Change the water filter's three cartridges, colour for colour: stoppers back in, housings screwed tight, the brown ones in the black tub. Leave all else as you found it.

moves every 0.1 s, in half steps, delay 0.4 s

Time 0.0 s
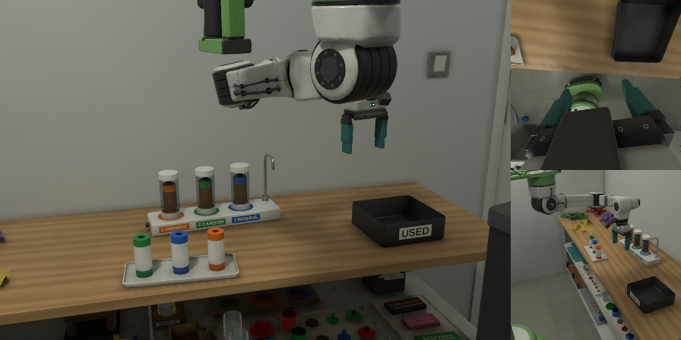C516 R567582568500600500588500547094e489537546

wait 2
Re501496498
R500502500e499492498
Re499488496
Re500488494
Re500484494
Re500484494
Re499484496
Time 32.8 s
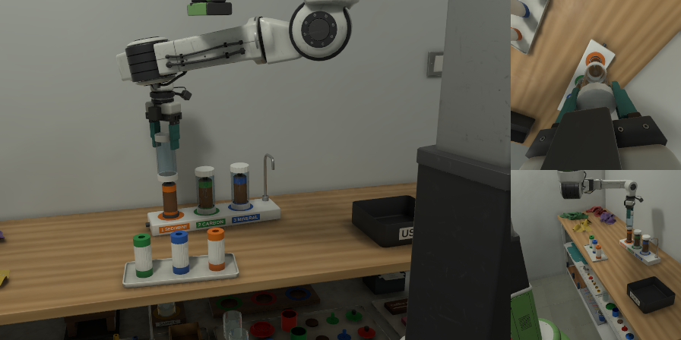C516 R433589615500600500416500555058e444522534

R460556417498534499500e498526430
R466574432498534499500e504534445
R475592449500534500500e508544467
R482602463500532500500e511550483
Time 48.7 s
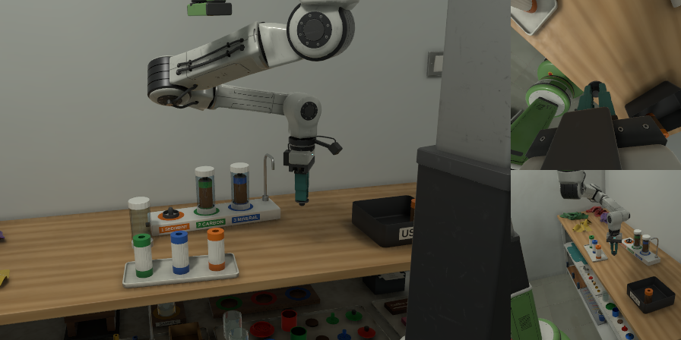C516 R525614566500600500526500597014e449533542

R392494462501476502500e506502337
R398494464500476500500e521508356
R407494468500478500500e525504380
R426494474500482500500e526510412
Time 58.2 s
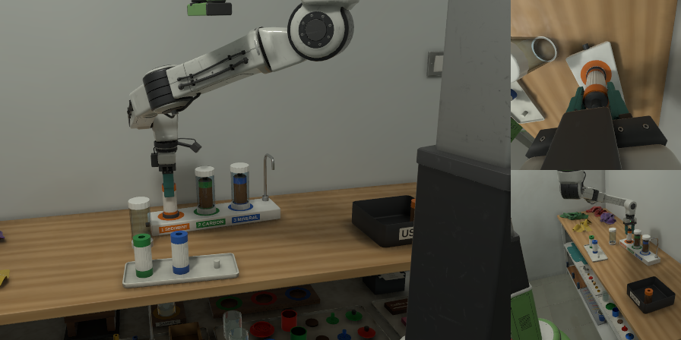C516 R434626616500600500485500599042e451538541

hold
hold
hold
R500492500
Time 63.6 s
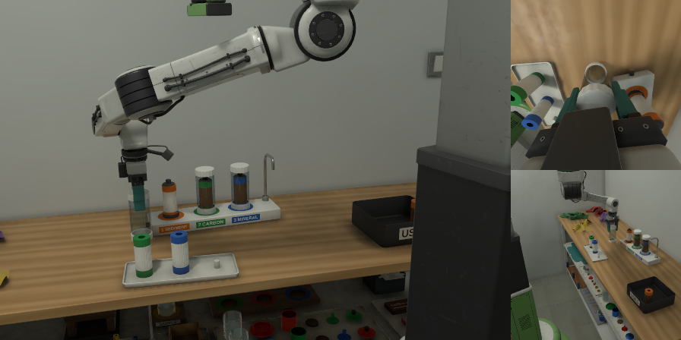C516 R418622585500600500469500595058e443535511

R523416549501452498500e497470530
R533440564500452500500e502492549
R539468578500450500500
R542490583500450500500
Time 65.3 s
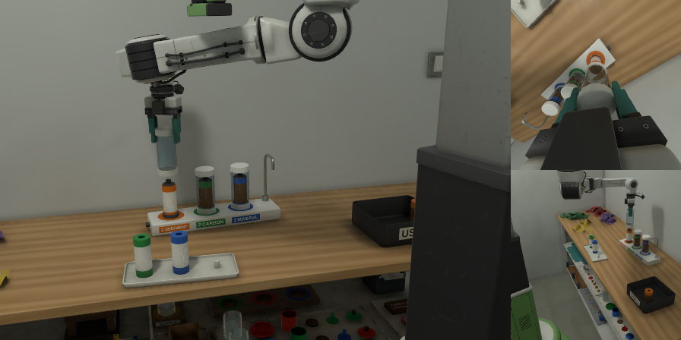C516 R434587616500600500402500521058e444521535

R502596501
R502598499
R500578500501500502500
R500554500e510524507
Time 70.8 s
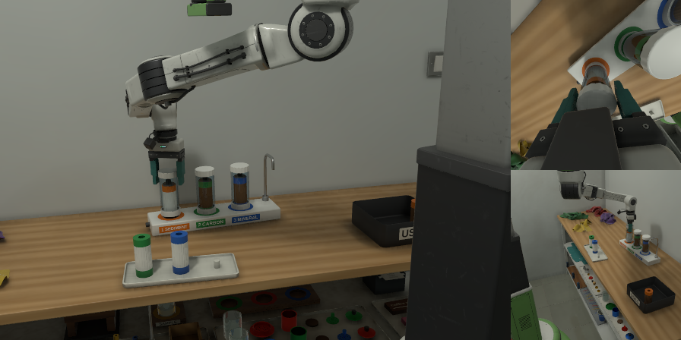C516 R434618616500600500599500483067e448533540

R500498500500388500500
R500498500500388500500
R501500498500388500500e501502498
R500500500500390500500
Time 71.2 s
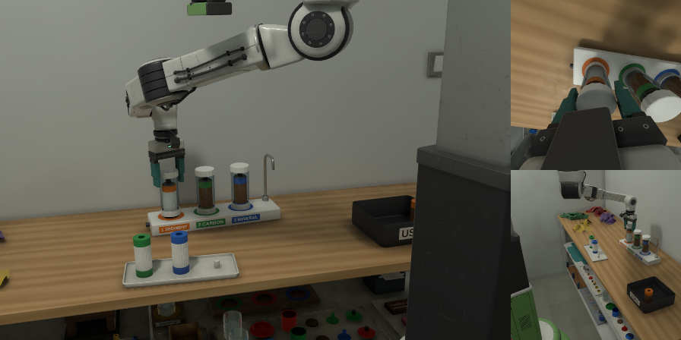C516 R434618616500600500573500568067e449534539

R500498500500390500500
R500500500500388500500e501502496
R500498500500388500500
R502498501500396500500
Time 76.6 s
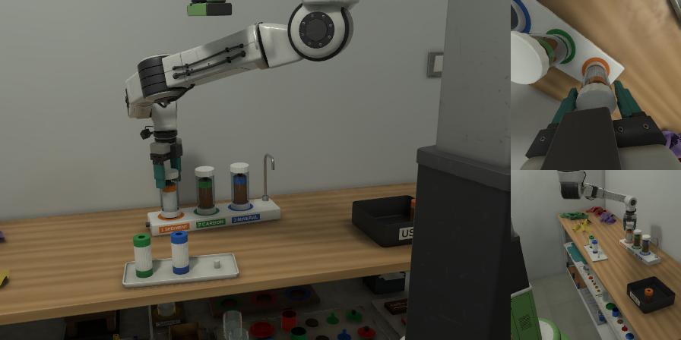C516 R434619616500600500459500409067e448532540

R500498500500388500500
R500500500500388500500e500500500
R501500498500388500500
R500498500500390500500
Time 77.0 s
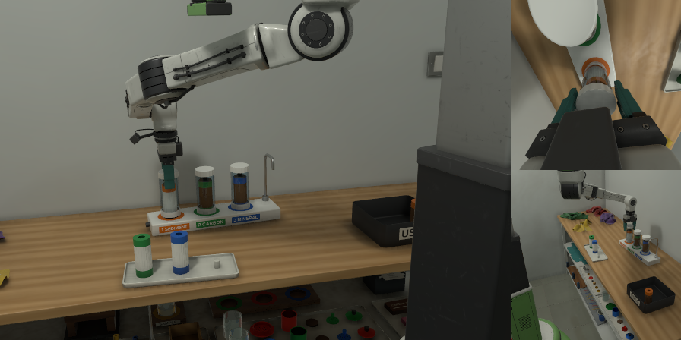C516 R434619616500600500534500406067e448533540

R500498500500390500500e501504502
R500500500500388500500
R502500501501388498500e500500500
R502500499501388498500
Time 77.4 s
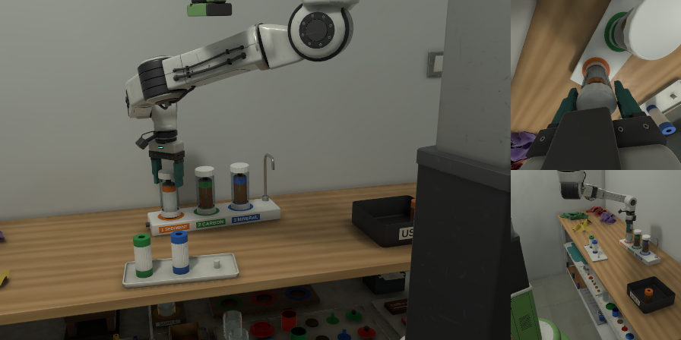C516 R434619616500600500592500461067e448533539

R500498500500390500500
R500500500500390500500e501506502
R500500500500388500500
R501498498500388500500e499502502
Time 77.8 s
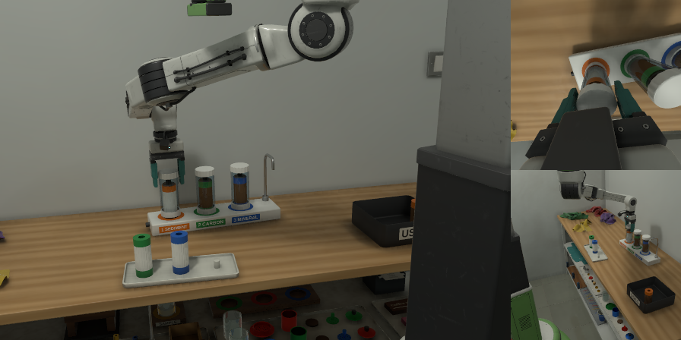C516 R434619616500600500591500541067e449534539

R501498498500388500500
R500498500500390500500
R502500501500390500500e502504501
R500500500500388500500
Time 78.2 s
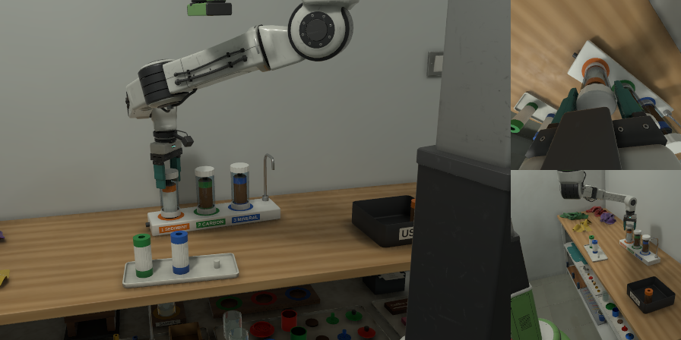C516 R434619617500600500542500591067e449535539

R500500500500396500500
R500500500500434500500e500500500
R500498500500476500500
hold
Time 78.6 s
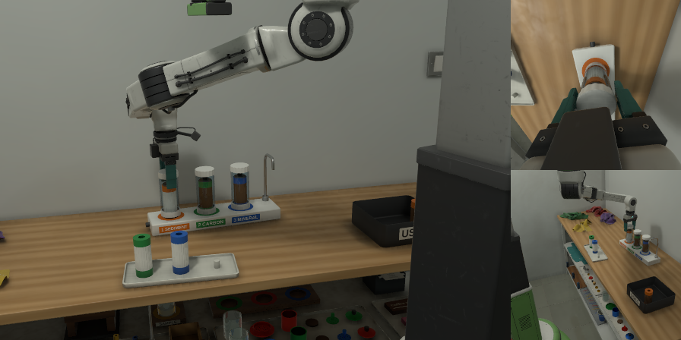C516 R434619616500600500453500588067e449536539

hold
R502500499500500500460
R501500498500500500460
R500500500500500500460
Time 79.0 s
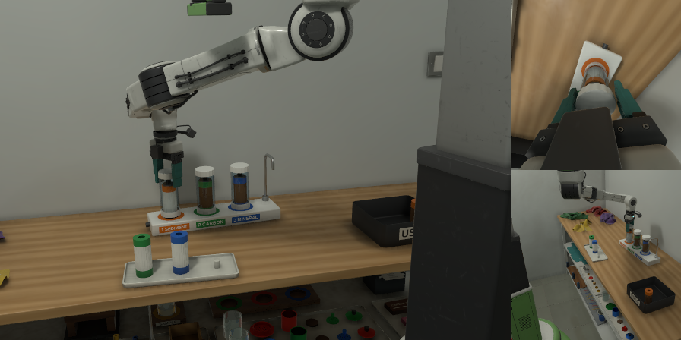C516 R434619616500600500423500563067e449536539

hold
R502498501500500500460
R500498500500500500490
R500498500500508500490
R500500500500544500490
R500500500500584500500
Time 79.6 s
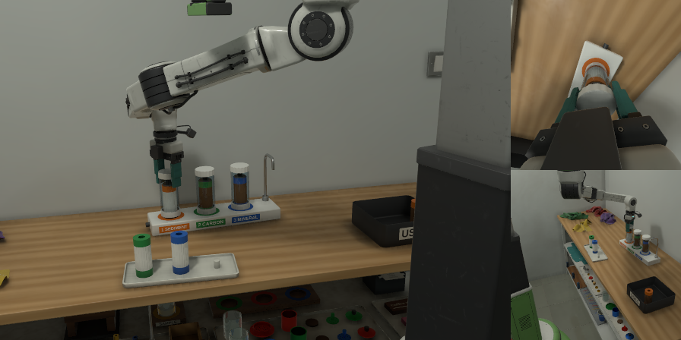C516 R434619616500600500423500563059e449536539

R500500500500604500500e498492499
R500500500500606500500
R500500500500606500500
R500500500500608500500e499494502
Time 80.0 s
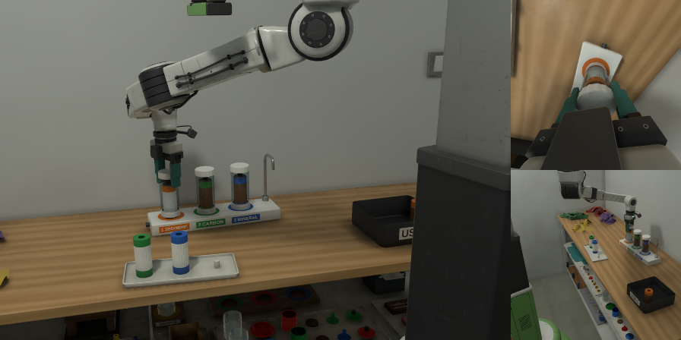C516 R434619616500600500432500573058e449536539

R500500500500608500500
R500500500500608500500
R501500498500608500500e498494499
R501500498500608500500
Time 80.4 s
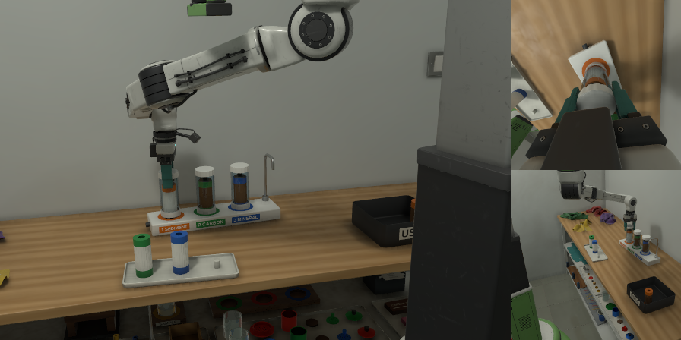C516 R434619616500600500492500600058e449536539

R501500498500606500500
R501500498500606500500e498496499
R501500498500608500500
R501500498501608498500
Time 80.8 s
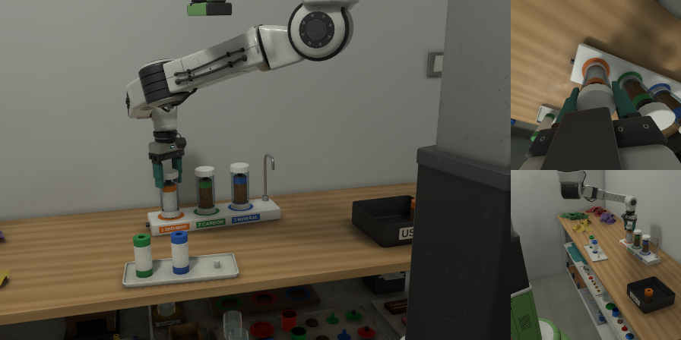C516 R434619617500600500573500569058e449534540

R501500498501608498500e499494498
R501500498501608498500
R499500498500606500500
R499500498500606500500
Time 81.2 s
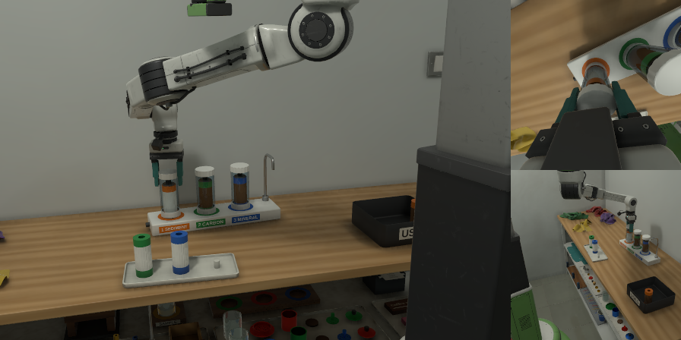C516 R434619617500600500600500497058e449534540

R499500498500608500500e499496504
R498500499500608500500
R498500499500608500500
R498500499500608500500e499496502
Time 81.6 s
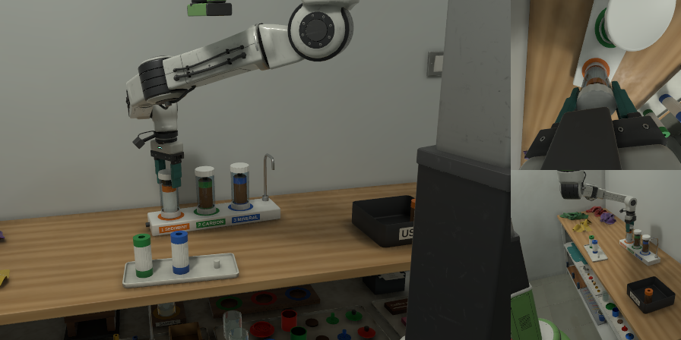C516 R434619617500600500568500427058e449533540

R498500499500606500500
R498500499500600500500
R498500499500564500500
hold
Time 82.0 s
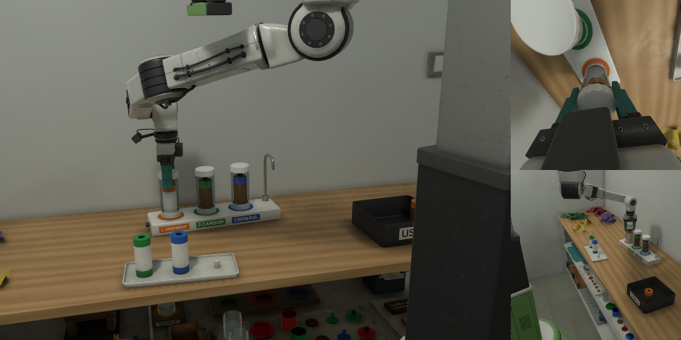C516 R434619616500600500506500400058e449533540

hold
R498498499500500500500
R498498499500500500510
R498498499500500500509
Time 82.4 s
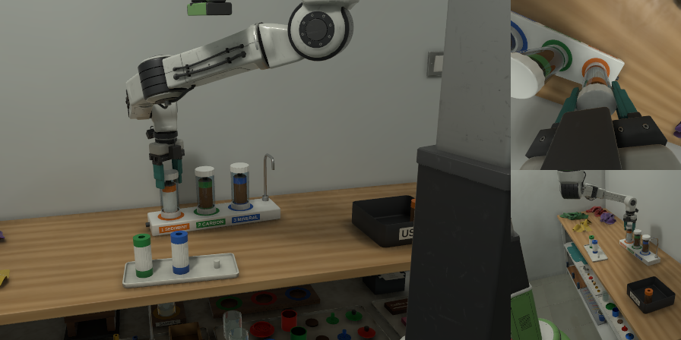C516 R434620616500600500435500424058e449533540

hold
hold
hold
hold
R500500500500492500500
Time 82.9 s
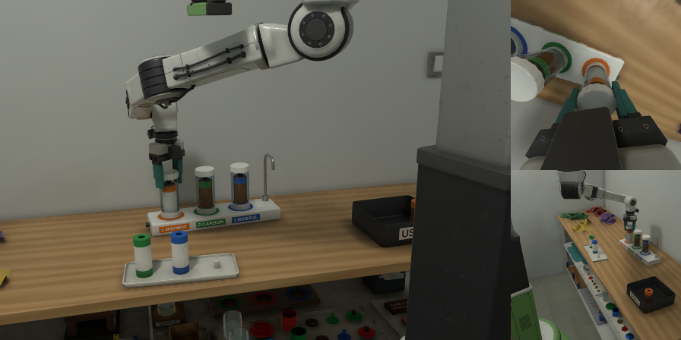C516 R434620616500600500434500425059e448533540

R500500500500454500500e499496504
R502500501500414500500
R500498500500394500500
R502500501500388500500e501502502
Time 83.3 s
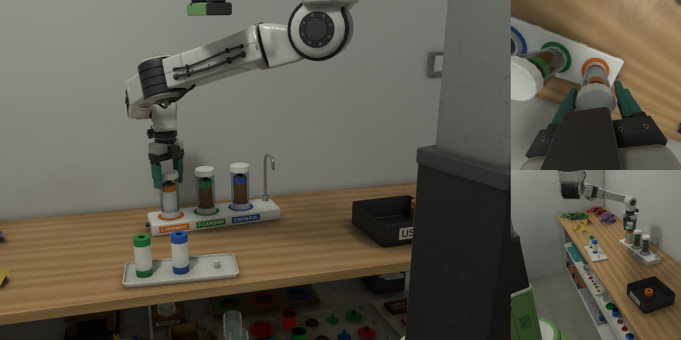C516 R434619616500600500434500425067e448533540

R500500500500388500500
R500498500500388500500
R501500498500388500500e499502502
R500500500500390500500
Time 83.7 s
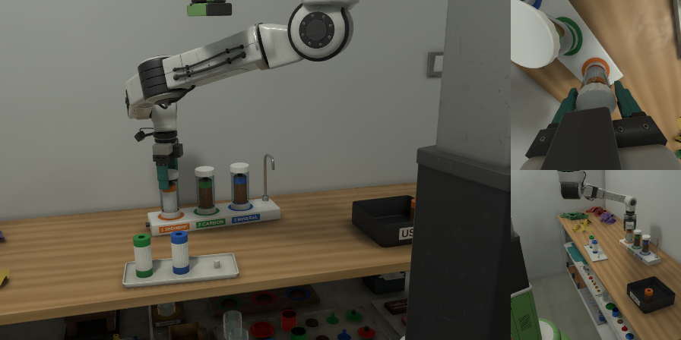C516 R434619616500600500490500400067e448533540

R500498500500390500500
R500498500500388500500e500502500
R502500499498388499500
R502500501500388500500e501502504
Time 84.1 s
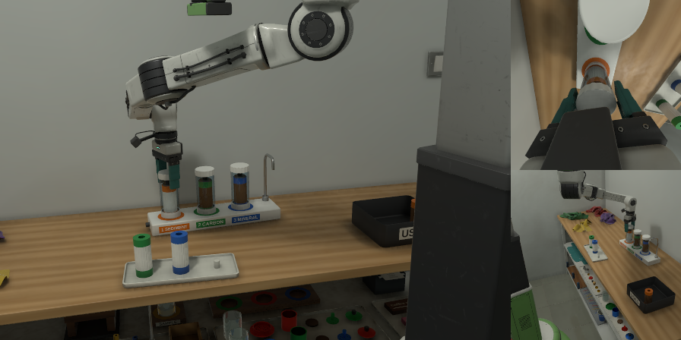C516 R434620616500600500567500425067e449533540

R500500500500388500500
R500498500500390500500e501502498
R500500500500390500500
R500498500500388500500e501502498
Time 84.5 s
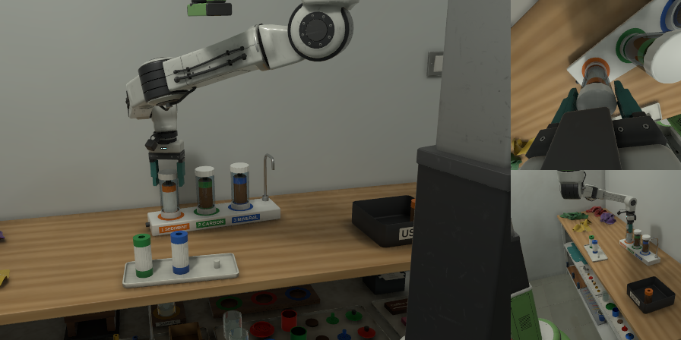C516 R434619616500600500600500498067e449534540

R501500498500388500500
R501500498500390500500e501502498
R500500500500390500500
R500498500500388500500
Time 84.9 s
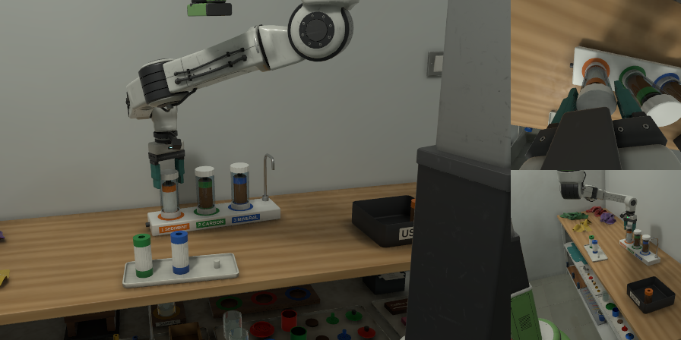C516 R434620617500600500570500572067e449535540

R500498500500388500500e501504498
R500500500500396500500
R500498500500434500500
hold
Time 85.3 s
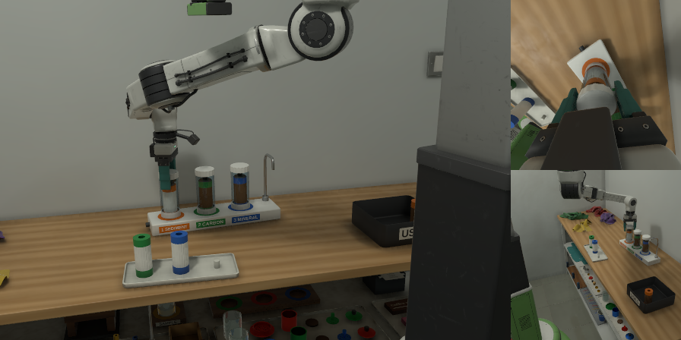C516 R434619616500600500495500600067e449536539

hold
R502500501500500500500
hold
hold
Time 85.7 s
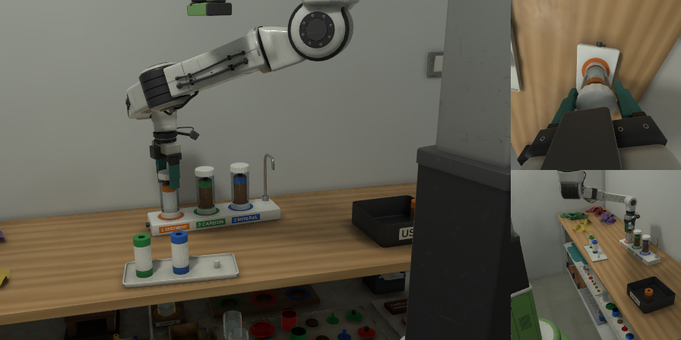C516 R434619616500600500440500580067e450537539

R500500500500500500460
R500500500500500500460
R500498500500500500460
hold
R501498498500500500460
R500500500502500501490
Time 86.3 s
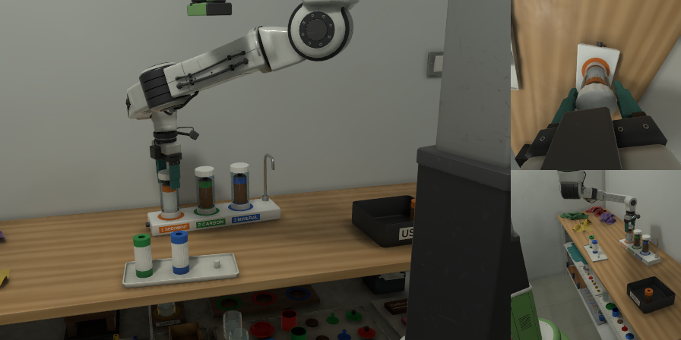C516 R434620616500600500439500579067e450537539

R500500500502508501490
R500500500500544500490e498490499
R500500500502582501500
R500500500502600501500
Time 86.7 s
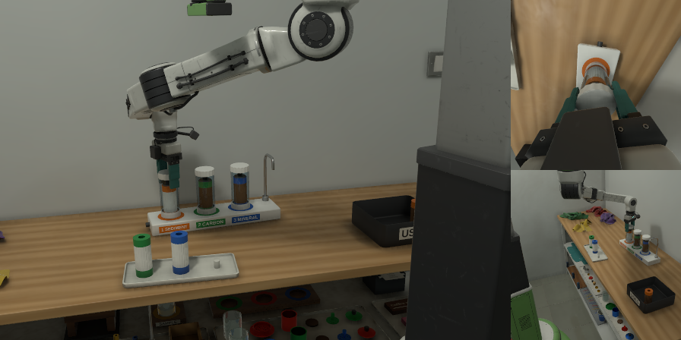C516 R434620616500600500439500579058e450537539

R498500499502604501500e498496499
R500500500502606501500
R500500500502606501500
R500502500502606501500e498496499
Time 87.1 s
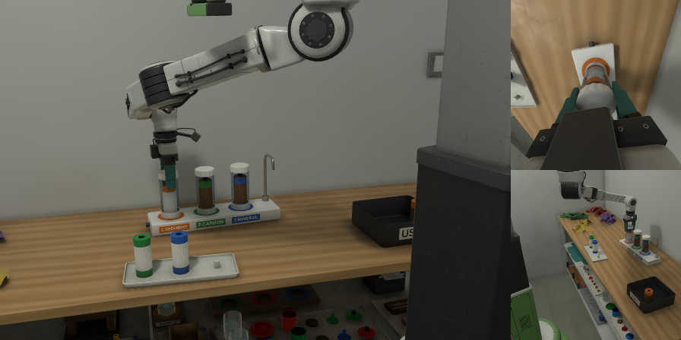C516 R434620616500600500475500597058e449536539

R500502500502606501500
R500502500502606501500
R500502500502606499500e498498499
R500502500501606498500
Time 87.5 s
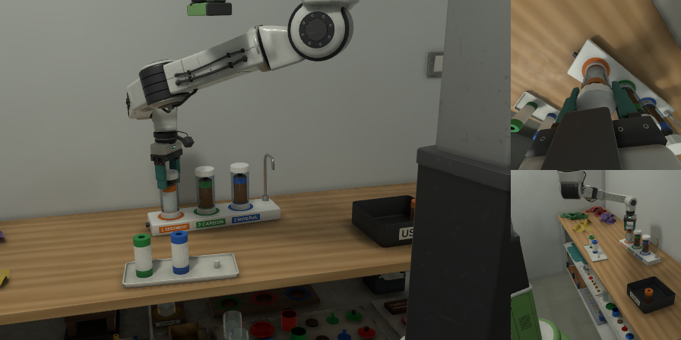C516 R434620616500600499550501586058e449535540

R500502500501606498500
R500502500501604498500e500500500
R500502500501604498500
R500504500501606498500
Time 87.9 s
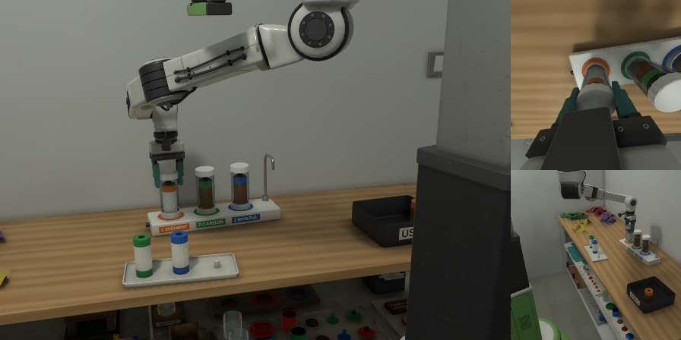C516 R434620616500600500594501535058e449534540

R500504500501606498500e499498502
R500504500501606498500
R500504500498606499500
R500504500498606499500e503500505
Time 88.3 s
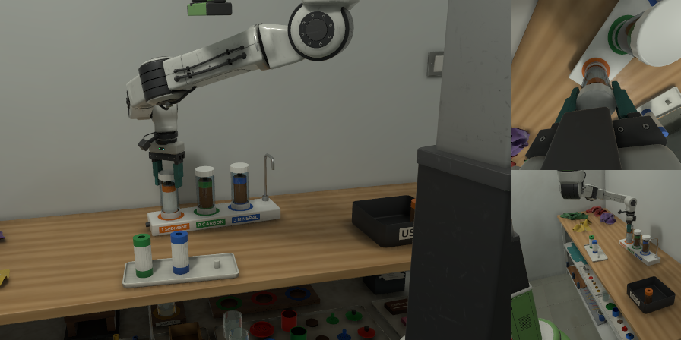C516 R434620616499600500587501451058e449534540

R500504500498606499500
R500504500498606499500
R498504499498602499500e503498505
R498504499498590499500
